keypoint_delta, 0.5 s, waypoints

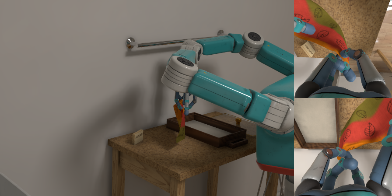R 171 501 1848, -10 99 11, -99 -11 4, 0, tips 0 0 118, 98 0 107, 0 11 124, 17 0 79. L 164 500 1676, -2 100 2, 100 3 -4, 0, tips 0 2 120, -17 0 79, 0 -9 123, -97 0 107. Base. Camera 672, 1 27 96, 100 -3 0

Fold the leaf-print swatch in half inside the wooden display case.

R494497536498498509500500495t500502499i500500501m500488494r500500500 L557496539505500503507501489t500496498i500500500m500510495r498500500 B500500500
